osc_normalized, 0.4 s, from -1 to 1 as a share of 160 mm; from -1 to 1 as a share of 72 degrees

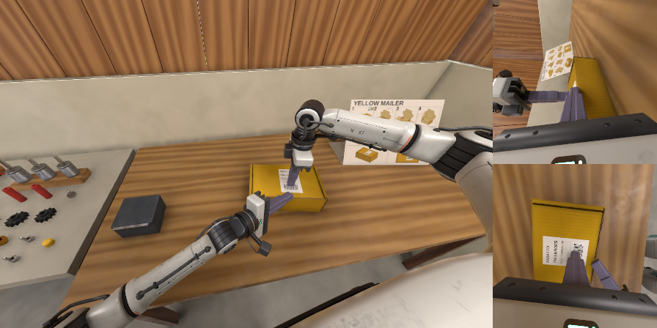R 463 -307 102, 0 0 -100, -91 41 -1, 0. L 415 -269 95, 32 -93 -20, -27 11 -96, 0. Base. Head -19 43. Camera 148 -27 551, 69 -24 -68, -33 -94 0

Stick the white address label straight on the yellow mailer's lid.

[0.319, -0.289, -0.011, 0.000, 0.000, 0.000, 0.99, 0.000, 0.000, 0.000, 0.000, 0.000, 0.000, 1.00, 0.000, 0.000, 0.000, 0.000, 0.000]
